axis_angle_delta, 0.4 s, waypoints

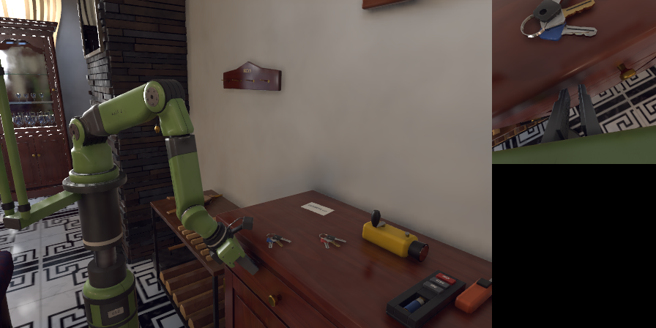R 490 -61 743, 57 33 -75, 50 -87 0, 16. Camera 605 -741 1216, -20 94 -26, 98 20 1

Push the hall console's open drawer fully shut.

position: 0.1 -0.1 0.1; rotation: 0.20 -0.98 0.00 0.5; gripper: 1.9
